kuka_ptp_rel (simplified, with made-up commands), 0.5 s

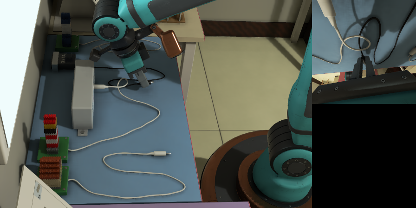R joints -5 -1 121 -9 82 161, 513 3 31, -37 -18 -91, 44 -90 0, 10. Camera 361 930 827, 9 -73 -68, -98 -19 8

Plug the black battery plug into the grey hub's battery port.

PTP_REL {A1 -7.46, A2 -4.77, A3 1.42, A4 -11.43, A5 -6.36, A6 -32.93}
GRIP(0.4)
